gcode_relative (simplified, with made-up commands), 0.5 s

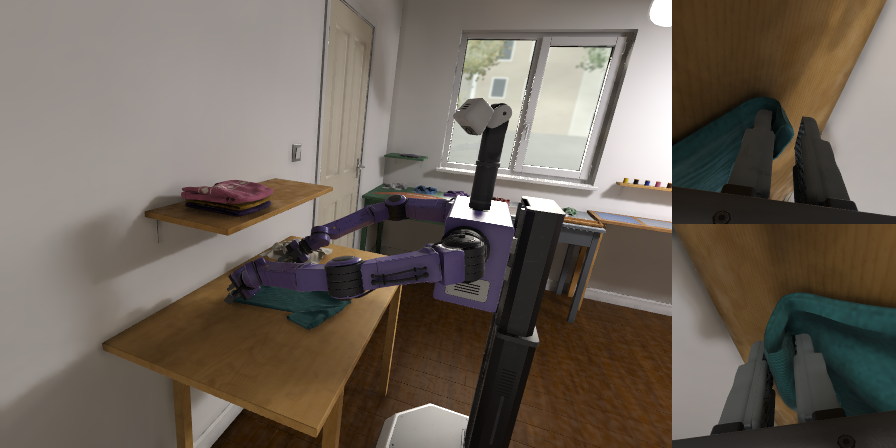R 747 -42 34, 69 34 -64, -68 0 -73, 20. L 767 218 35, 69 -35 -64, 68 0 73, 20. Base. Camera 73 1133 638, 34 -90 -29, -93 -37 7

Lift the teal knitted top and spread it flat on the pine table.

T1 G91 G1 X45.7 Y-23.3 Z3.0 A0.0 B0.2 C0.0 S24.7
T2 G91 G1 X39.0 Y8.6 Z3.7 A0.4 B0.1 C0.3 S24.9
